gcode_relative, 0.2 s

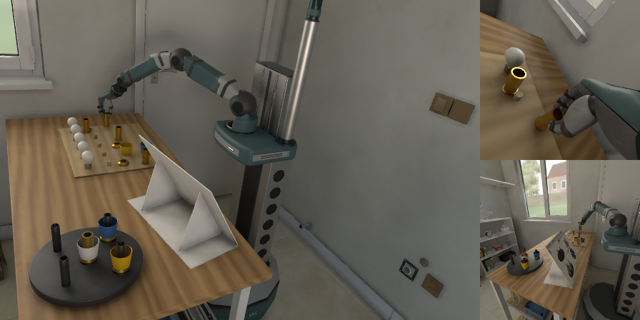R 482 -623 83, 1 -1 -100, 54 -84 1, 21, tips 15 26 124, 21 64 125, 4 61 125. Base. Camera 869 1206 796, -51 -74 -44, -85 50 14

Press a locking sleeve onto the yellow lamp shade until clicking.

G91 G1 X4.3 Y22.3 Z16.3 A0.0 B-0.1 C1.4 S6.2
